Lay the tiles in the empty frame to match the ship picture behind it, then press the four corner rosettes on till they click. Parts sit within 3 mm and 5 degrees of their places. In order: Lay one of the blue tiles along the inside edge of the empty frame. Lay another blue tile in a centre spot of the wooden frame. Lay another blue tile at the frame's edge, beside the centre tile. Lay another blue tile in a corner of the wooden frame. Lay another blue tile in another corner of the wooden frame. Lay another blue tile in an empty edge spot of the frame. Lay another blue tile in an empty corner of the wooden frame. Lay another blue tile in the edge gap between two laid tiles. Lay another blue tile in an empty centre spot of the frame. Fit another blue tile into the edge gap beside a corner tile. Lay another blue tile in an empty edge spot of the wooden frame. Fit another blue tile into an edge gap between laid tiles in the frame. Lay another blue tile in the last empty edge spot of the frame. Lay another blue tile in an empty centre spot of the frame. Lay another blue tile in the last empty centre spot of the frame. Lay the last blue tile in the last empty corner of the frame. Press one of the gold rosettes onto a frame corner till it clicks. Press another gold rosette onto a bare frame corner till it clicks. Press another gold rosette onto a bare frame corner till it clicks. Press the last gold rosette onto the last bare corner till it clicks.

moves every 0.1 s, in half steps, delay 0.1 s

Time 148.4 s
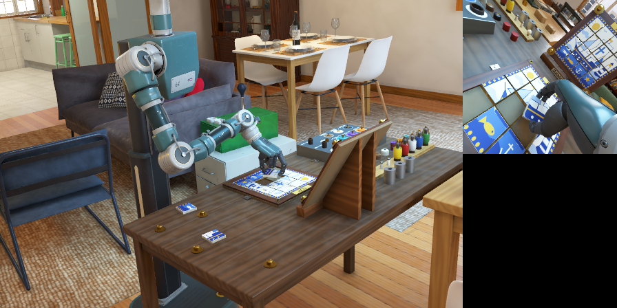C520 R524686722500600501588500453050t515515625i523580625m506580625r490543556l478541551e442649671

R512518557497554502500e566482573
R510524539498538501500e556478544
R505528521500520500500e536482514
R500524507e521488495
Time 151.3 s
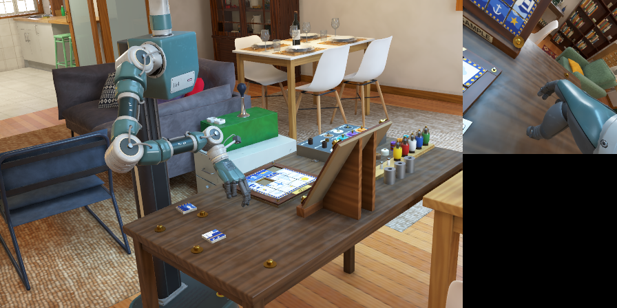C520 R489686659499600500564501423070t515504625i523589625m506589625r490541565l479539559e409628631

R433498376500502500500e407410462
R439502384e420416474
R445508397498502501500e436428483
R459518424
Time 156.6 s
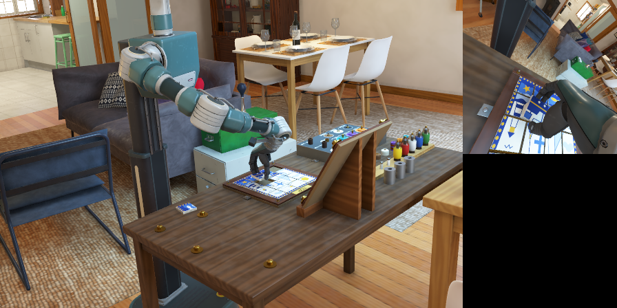C520 R513687716499600500441499581050t515514624i524579625m506579625r490543556l478542551e476607650

R507530517499482498500
R501524504
R497512499
hold
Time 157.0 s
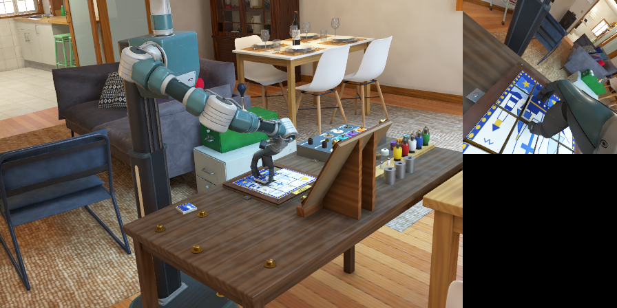C520 R515692721499600499429500570050t516513624i524579625m507578625r490543556l478542551e480610659

R498500501
hold
Rt500511499i499494500m500494499
Rt500504500i500498500m500498500e497510502
R498500501500498500500t500499500i500501500m500501500
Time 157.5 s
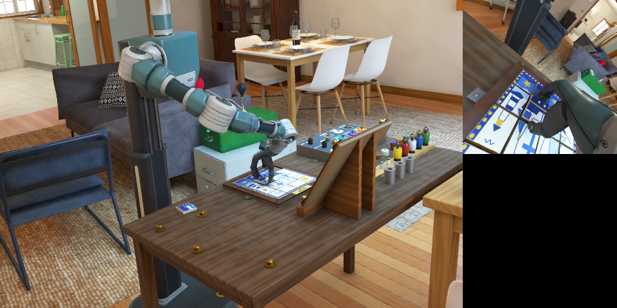C520 R515693721500600499429500571050t516513624i524579625m507578625r490543556l478542551e480610659

R498502501t500499500i500501500m500501500e494518506
Rt500498500i500502500m500502500e494516506
R499498503t500498500i500503500m500502500
R497492499t500495500i500506500m500506500r500499501l500499501
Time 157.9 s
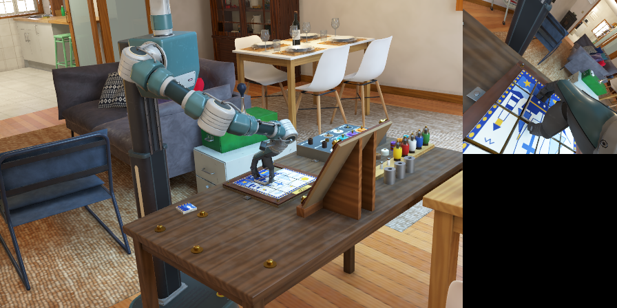C520 R515693721500600500428500570054t516511624i524580625m507580625r490543556l478542551e479613660

R489476495t500493500i500508500m500509500r500497503l500500503
R477462487500502500500t499495500r500498506l500499504
R445466469500504500500r500499504l501498506
R413480450500508500500r500500503
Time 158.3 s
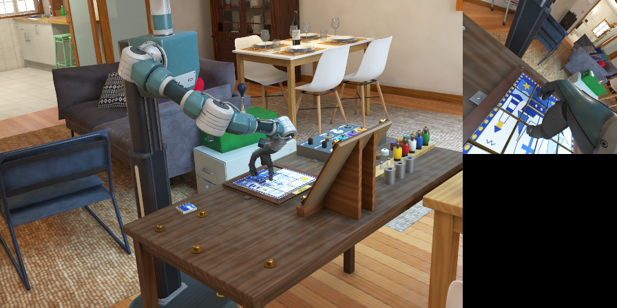C520 R513688719500600500429500570069t516505625i524589625m507589625r490540560l478541554e475611652

R390494437500510500500r500500502l500499502e423488400
R383498434501510502500r500500502l500500502e414484404
R384500436501508502500r500500502
R384498436499508503500r500500502
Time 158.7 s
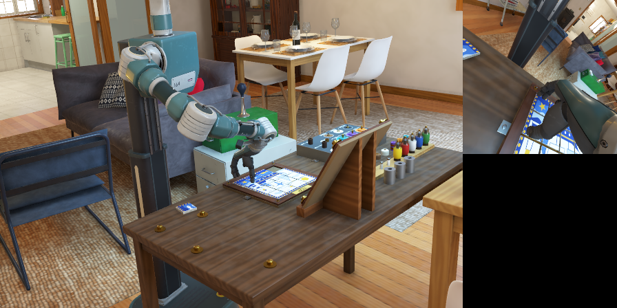C520 R494687708500600500433500574070t515504624i524589625m507590625r490540563l478540558e463609637

R387500436498510501500r500500502
R386500435498510501500r500500502l501499501e387476436
R386500435501510502500e383470444
R387500436501508502500e379466453
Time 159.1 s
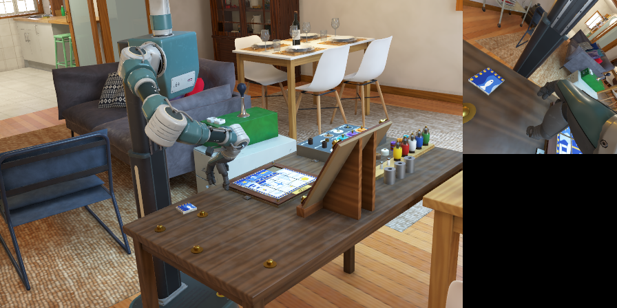C520 R468686693500600500439500579070t515504624i524589625m507590625r490540565l479539560e435604620

R396504442500508500500
R409508451498508501500
R432518464
R457524476
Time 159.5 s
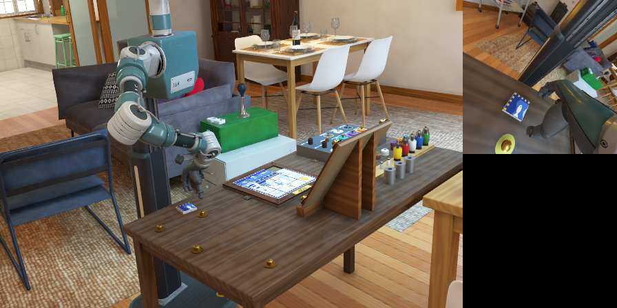C520 R450687683500600500443500582070t515504624i524589625m507590625r490540566l479539560e418600615

R479518490500502500500
R493508497
hold
hold
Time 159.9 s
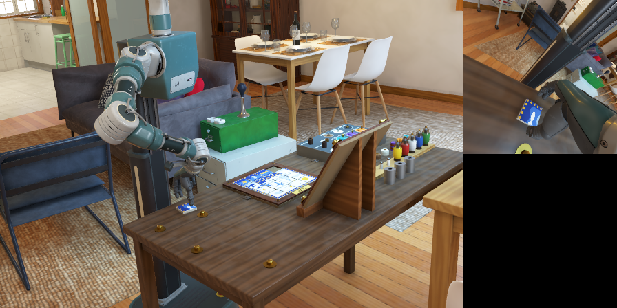C520 R444690679499600500445499583070t515504624i524589625m507590625r490540566l479539560e412599615

hold
R500522500t500502500i500497500m500497500
R499544498t500508500i500492500m500492500
R497546499t500501500i500499500m500499500
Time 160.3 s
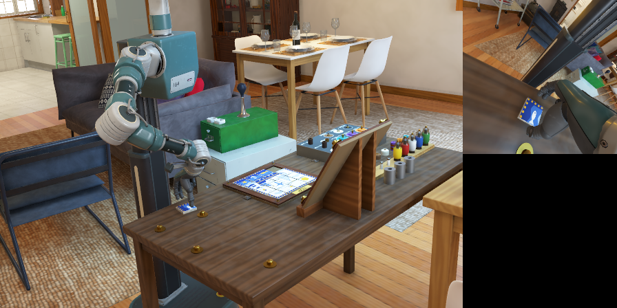C520 R444693679499600500444499583068t515505624i524588625m507588625r490540566l479539560e412600615

R498528501t500506500i500498500m499498500r500500499l500500499
Rt500501500i500498500m500497500r500500501
Rt500504500i500495500m500495500
R501502502t500504500i500495500m500495500r500500501
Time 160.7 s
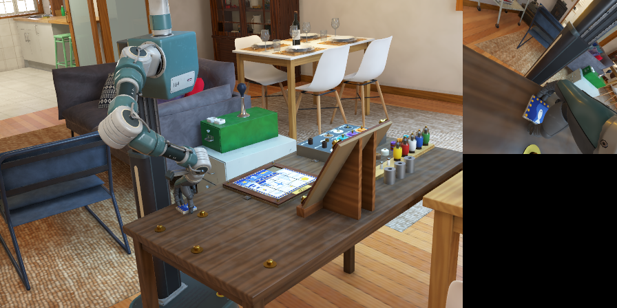C520 R444698679499600501444499583059t515510625i524583625m507584625r490540566l479539559e413603616

Rt500504500i500495500m500495500l500500501
Rt500504500m500495500
Rt500501500i500499500m500499500
Rt500506500i499497500m500498500r500500499l500500499
Rt500512499i499495499m500496499r500500497l501500497
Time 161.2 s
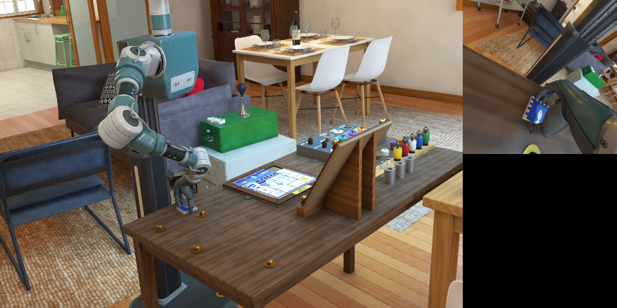C520 R444698679499600501444499583054t515512625i524580626m507580625r490540566l479539560e413603616

Rt501515498i499493499m499494499
R501490502r500500497l501501497
R501470504t501515498i500491499m500493499r500500497l501501497
R517448518500508500500m500492499r500500497e502476492
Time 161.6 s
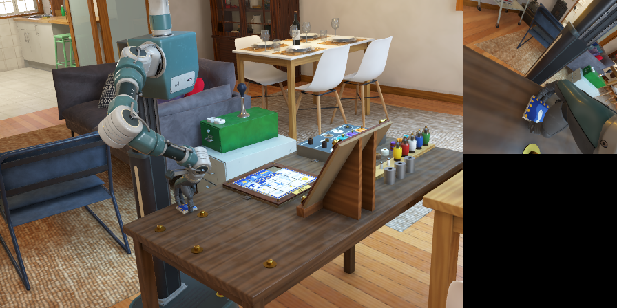C520 R444697679499600500444500583051t515514624i524579625m506580625r490540563l479539556e413603616

R540438541500520500500r500500497l500500498
R570448564498534501500i499491499r500500497l500500498
R589472582500542500500
R599492593500548500500r500501497l500501498
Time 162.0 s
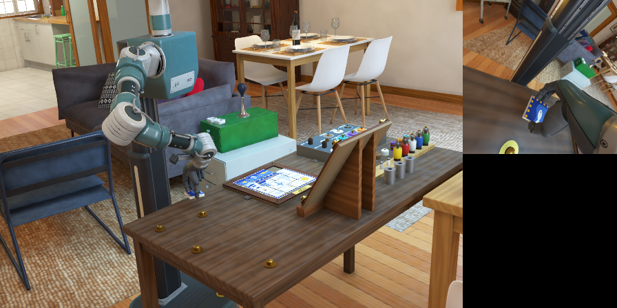C520 R454687687499600500459500591050t515514624i524579625m506579625r490540560l479540554e417600615

R600498594500550500500e577538528
R600498594500550500500e580536533
R600500594501550497500e576538538
R601502596501550497500t500515498r499501499l500501499
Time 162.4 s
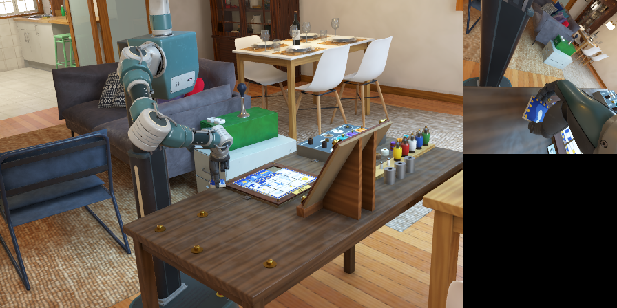C520 R474686705498600499491500600050t515514624i524579625m506579625r490541557l479541552e433608621

R601500596501550497500
R600500594502550499500
R601500593499552498500r500502499
R601500593499552498500
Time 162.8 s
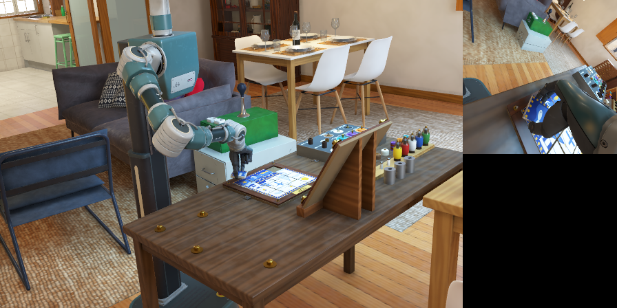C520 R494686724498600500525500597050t515514624i524579625m506579625r490542556l478542551e447617631

R601500593499550498500
R599502590499548498500
R594504586499548498500
R582510575499542498500
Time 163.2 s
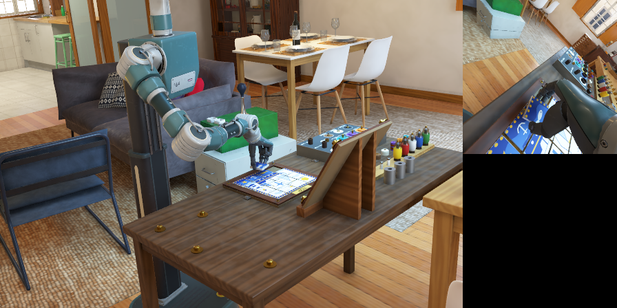C520 R514686742498600500556501583050t515514624i524579625m506579625r490543556l478542551e458629649

R566520559498534497500
R546528539498522497500
R521534520499512498500
R505528504
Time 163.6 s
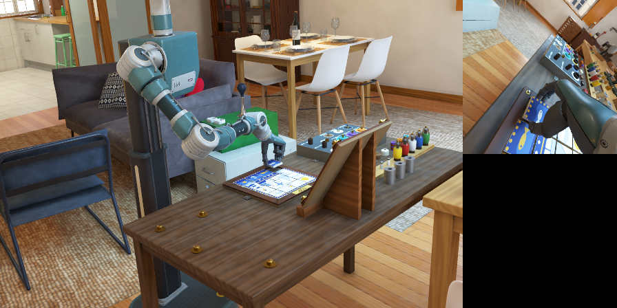C520 R526690753499600500572501570050t515514624i524579625m506579625r490543556l478542551e464635667

R497516499
hold
hold
hold
R497502499t501511499i499494500m500495499
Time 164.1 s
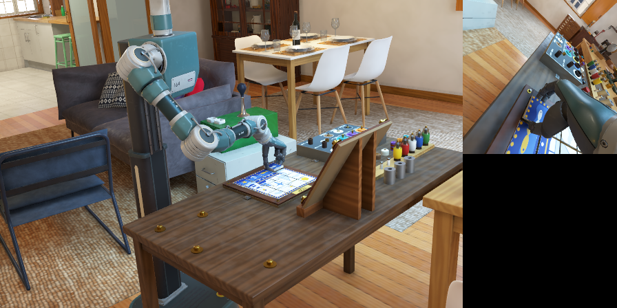C520 R526693753499600500572501569050t515514624i524579625m506579625r490543556l478542551e463637668

Rt500504500i500498500m500498500
R497502499t500499500i500501500m500501500
Rt500499500i500501500m500501500
R498498501t500498500i500502500m500502500
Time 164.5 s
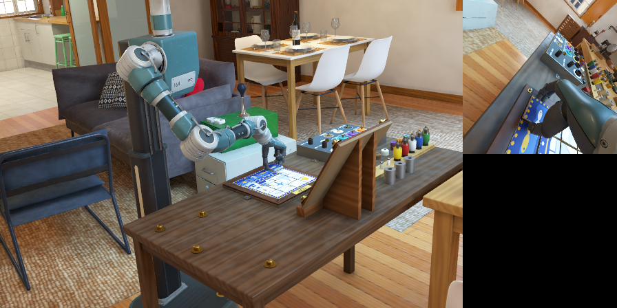C520 R526693753499600500572501569053t515512624i524580625m506580626r490543556l478542551e463637668

R498492501t500498500i500502500m500502500
R500476493t500497500i500504500m500504500e507486486
R501462480t500498500r500498504l500498504e508480473
R505464443r500499503l500499503e497474449
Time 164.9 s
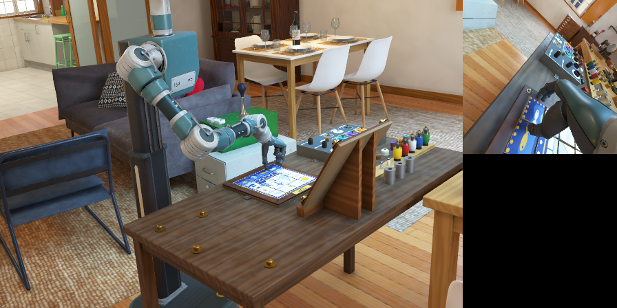C520 R526690752499600500572501569059t515510624i524583625m506583626r490543556l478542551e463636667

R508476408500502500500r500498507l501498506e482474430
R511486384500504500500r500500504e471470418
R511490380500504500500r500500504l500500503e468468420
R509494388500504500500r500500502l500500502e469468429
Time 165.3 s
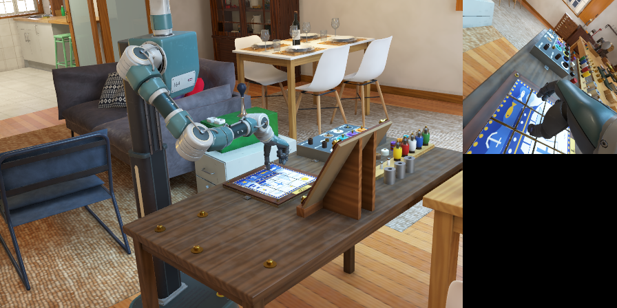C520 R528686734499600500573501568061t515509624i524584625m506585626r490541563l479539557e460631655

R509494402500504500500r500500502l500500502
R506496426
R506496448r500499501
R502500474498502501500r500499501
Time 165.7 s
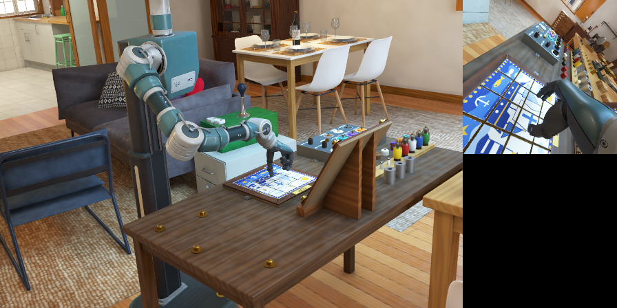C520 R530685715499600500575500566061t515509624i524584625m506585626r490541565l478539559e454625643

hold
R499500503r500500501
hold
hold
Re510484493
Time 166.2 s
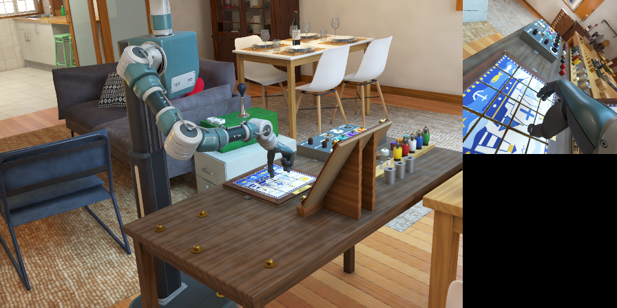C520 R530685713499600500575501566061t515509624i524584625m506585626r490540566l479539559e453624641

Re527458482
R501498504e540436478
Re545428481
Re545426489
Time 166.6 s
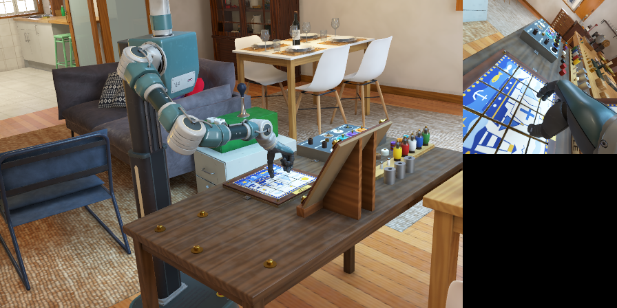C520 R530685713499600500576501565061t515509624i524584625m506585626r490540566l479539559e458617638

R498500504500498500500e544426494
Re546426500
Re545426506
Re545430513
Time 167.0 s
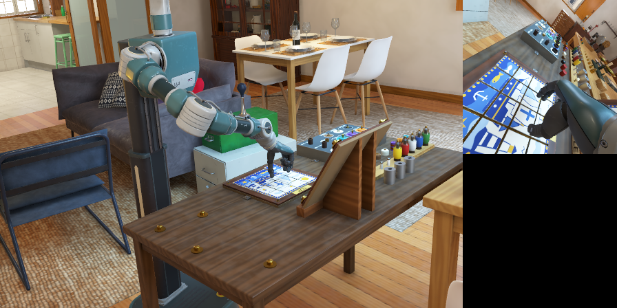C520 R530685713499600499575501566061t515509624i524584625m506585626r490540566l479539559e467603637

R499498503e541436518
Ri500501500m500501500e539440522
R497498514500508500500t500494500i500507500m500506500e523472516
R497498524500522500500t500490500i500510500m500510500e499522506
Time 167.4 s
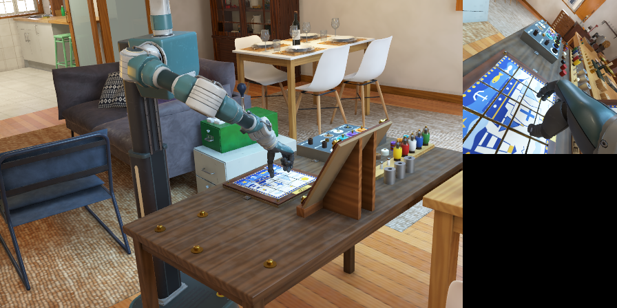C520 R530685712499600499575501566061t515509624i524585626m506585626r490540566l479539559e475589640

R493498543500542500500e483572507
R495498554500560500500
R495500568500572500500
R496500573499578498500e508596572
